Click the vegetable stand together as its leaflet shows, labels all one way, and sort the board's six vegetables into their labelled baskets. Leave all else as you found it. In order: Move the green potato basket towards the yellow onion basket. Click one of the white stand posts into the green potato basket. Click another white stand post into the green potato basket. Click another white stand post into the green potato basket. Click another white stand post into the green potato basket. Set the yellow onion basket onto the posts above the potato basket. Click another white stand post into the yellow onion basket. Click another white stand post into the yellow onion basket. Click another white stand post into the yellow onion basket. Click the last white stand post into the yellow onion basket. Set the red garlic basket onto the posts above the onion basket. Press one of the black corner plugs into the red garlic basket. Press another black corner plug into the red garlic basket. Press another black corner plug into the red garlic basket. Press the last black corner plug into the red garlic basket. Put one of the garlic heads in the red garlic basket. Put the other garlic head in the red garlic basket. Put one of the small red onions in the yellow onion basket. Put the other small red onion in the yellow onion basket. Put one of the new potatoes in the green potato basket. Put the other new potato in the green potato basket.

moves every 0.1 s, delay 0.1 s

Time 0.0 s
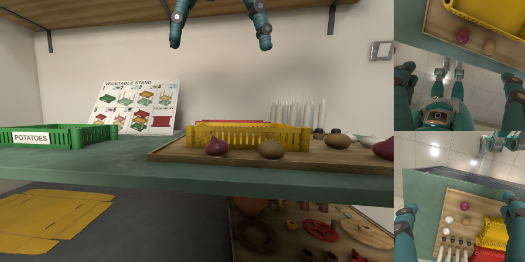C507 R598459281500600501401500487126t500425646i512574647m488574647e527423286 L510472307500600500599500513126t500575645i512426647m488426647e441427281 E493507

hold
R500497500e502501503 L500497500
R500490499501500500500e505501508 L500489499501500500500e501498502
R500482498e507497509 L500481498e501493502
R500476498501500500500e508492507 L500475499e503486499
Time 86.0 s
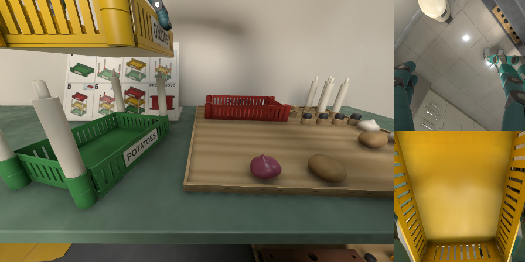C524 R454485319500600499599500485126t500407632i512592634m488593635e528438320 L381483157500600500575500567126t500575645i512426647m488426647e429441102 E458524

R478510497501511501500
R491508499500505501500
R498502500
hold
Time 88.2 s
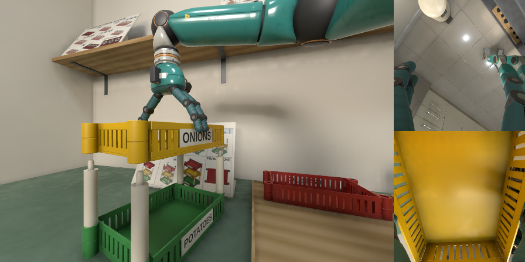C500 R482504330500600499584500446126t500406632i512592635m488592635e553453308 L367495199500600500592500540126t500575645i512426647m488426647e396454131 E476500

R501509500
R500509500
R500510500
R500510500e501501500
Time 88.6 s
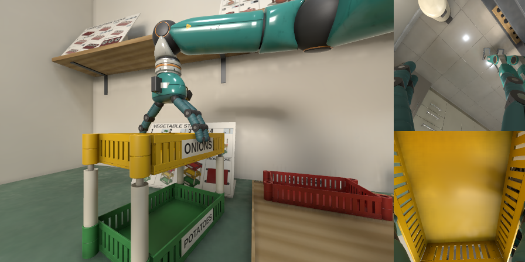C500 R482508330500600499585500447126t500406632i512592635m488592635e554456309 L367495198500600500592500540126t500575645i512426647m488426647e396454131 E476500

R500508500
R500504499
hold
R500502500
hold
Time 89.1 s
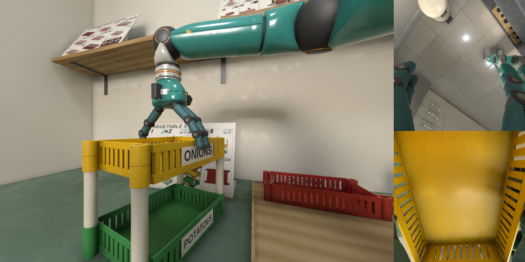C500 R482510330500600499585500447126t500405632i512592634m488593635e554456309 L367495199500600500592500540126t500575645i512426647m488426647e396454131 E476500

R500503500t500515509i500485508m500489506
Rt500503502i500497502m500497501
Rt500499499i500501500m500501500
Rt500498498i500502499m500503499
Rt500497497i500503498m500504498
Rt500497497i500507496m500506496
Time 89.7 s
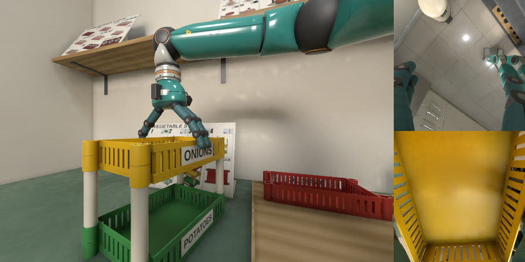C500 R482510330500600498585499447126t500402629i512595633m488597632e554456309 L367495199500600500592500540126t500575645i512426647m488426647e396454131 E476500

Rt500496497i500509494m500506496
R500500500i500508494
Ri500503498
Rt500499499i500501500
Rt500499499
hold
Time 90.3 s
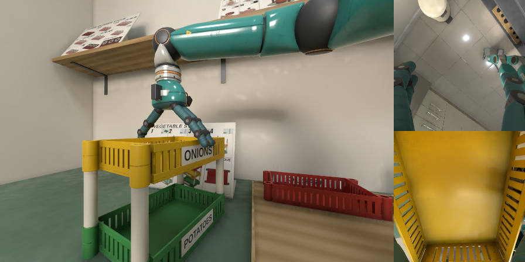C500 R482510330500600499585500447126t500399626i512604628m488602629e554456309 L367495198500600500592500540126t500575645i512426647m488426647e396454131 E476500

Ri500499500
hold
R500497500
R500488500
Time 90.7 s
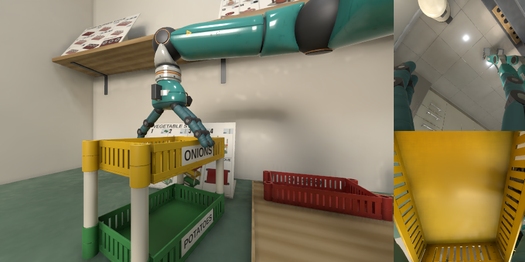C500 R482509330500600499585500447126t500398626i512601629m488602629e554456309 L367495198500600500592500540126t500575645i512426647m488426647e396454131 E476500

R500481500
R500480500
R500484500
hold
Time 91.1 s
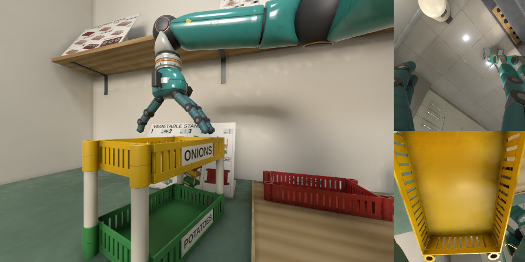C500 R482502330499600499585500447126t500398626i512601629m488602629e553453308 L367495198500600500592500540126t500575645i512426647m488426647e396454131 E476500

R500498500
R500500500
hold
R502497500500501500500t500506505i500493504m500493504
R509490500500502500500t500512510i500487508m500487508
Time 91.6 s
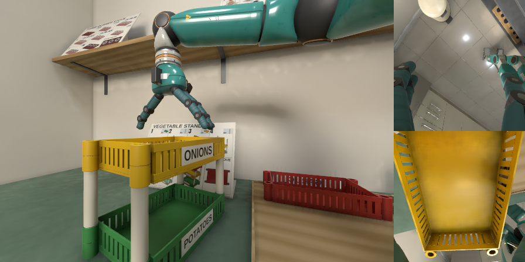C500 R482501330500600499584500446126t500399626i512600630m488601630e553452308 L367495198500600500592500540126t500575645i512426647m488426647e396454131 E476500

R518485500500503500500t500512510i500487508m500487508
R527490501500507500500t500510509i500488508m500488508
R535497501500512500500t500510508i500487509m500489508
R542502501500515500500t500511508i500489508m500488508
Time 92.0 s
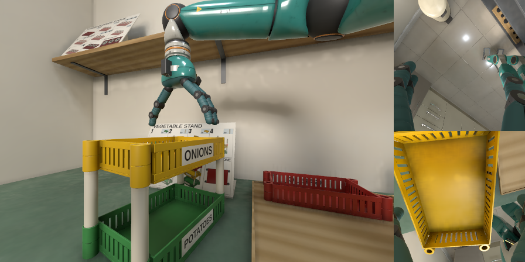C500 R493497330499600499578500437126t500413638i512584640m488586640e564450307 L367495198500600500592500540126t500575645i512426647m488426647e396454131 E476500

R546504501500516500500t500514507i500488506m500487507
R548506501500515500500t500513505i500486504m500486505
R549506501500514500500t500510502i500486501m500488502
R549506501499514500500i500487501m500489501e542499485
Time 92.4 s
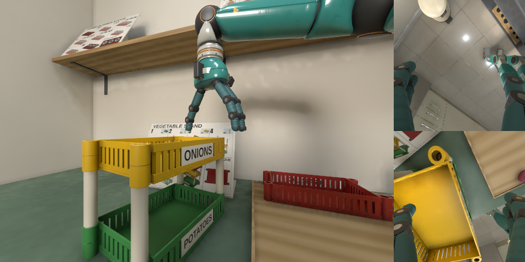C500 R511499331499600500564501423126t500427645i512570647m488572646e584451303 L367495198500600500592500540126t500575645i512426647m488426647e396454131 E476500

R550506501499514499500i500489500m500488500
R550505501500514499500t500503500i500488500m500488500
R550506501500514500500t500510500i500489500m500489500
R549506501500514500500t500511500i500489500m500488500
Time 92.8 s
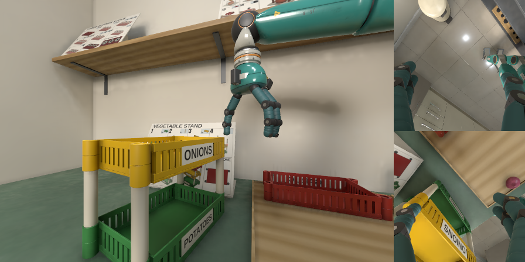C500 R533501331499600500546500411107t500432645i512555647m488557647e602452295 L367495198500600500592500540126t500575645i512426647m488426647e396454131 E476500

R549506501500514499500t500511500i500488500m500488500
R549505501500515499500t500509500i500488500m500488500
R549506501500515500500t500509500i500488500m500488500
R550506501500514500500t500509500i500488500m500488500
